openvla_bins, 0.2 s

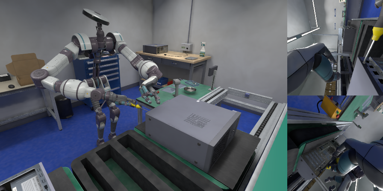R -82 57 1062, 73 19 -65, 66 2 75, 14, tips 22 40 153, 34 73 154, 8 75 154. L 54 30 872, 38 76 -53, 77 6 64, 24, tips 21 -27 153, 22 -89 155, 9 -54 93. Base. Camera 1496, -1 -91 -41

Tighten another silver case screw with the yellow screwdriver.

128 129 128 147 136 110 1 128 128 128 128 128 128 128 128 128 128 128 128 128 128 128 51 128 128 128 128 128 128 128 128 128 128 128 128
